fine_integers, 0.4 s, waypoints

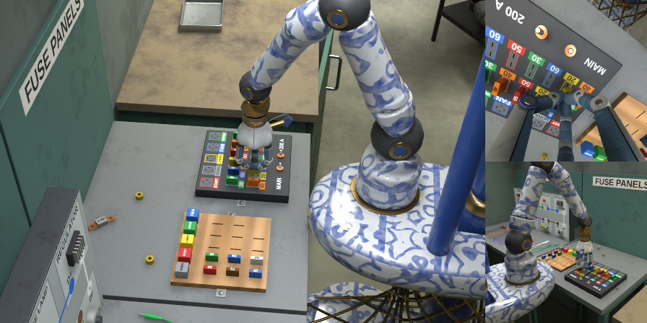R 382 -65 67, -1 -3 -100, -12 99 -3, 0, tips 0 -11 145, 4 2 142, -5 2 141. Base. Camera 181 1155 1212, 14 -72 -68, -98 -20 1
38237,-6514,6708,1905,-31276,403,0,0,-1057,14538,414,185,14169,-517,151,14110,0,0,0

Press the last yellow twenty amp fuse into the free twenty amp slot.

38094,-5645,6568,1903,-31205,3170,4108,0,2242,11841,-2883,-1617,10674,2681,-1544,10820,0,-13,-4
